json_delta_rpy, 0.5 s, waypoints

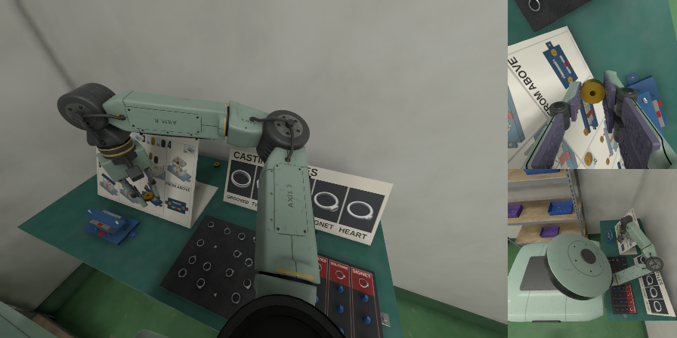R 431 412 958, 0 -1 -100, -90 44 0, 25. Base. Head 20 42. Camera 234 29 1335, 70 25 -67, 34 -94 0

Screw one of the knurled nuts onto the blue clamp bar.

{"arm": {"position": {"x": -59.1, "y": 93.0, "z": -49.5}, "rotation": {"roll": 0.6, "pitch": 0.0, "yaw": 35.5}, "grip": 0.00}, "base": {"forward": -0.1, "left": 0.0, "turn_left": 0.0}, "head": {"pan": -0.1, "tilt": -0.1}}
